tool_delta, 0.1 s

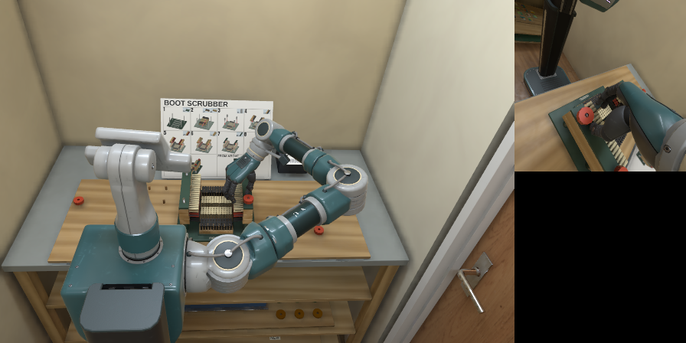R 5 838 880, 0 100 0, -83 0 -56, 40, tips 14 20 124, 23 75 125, 6 74 125, -10 41 65, -22 39 59. Base. Camera 996, 5 64 77, 100 -7 0

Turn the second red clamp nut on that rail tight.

R517502500500500500501t500500500m500500500r500500500l500500499 B500500500
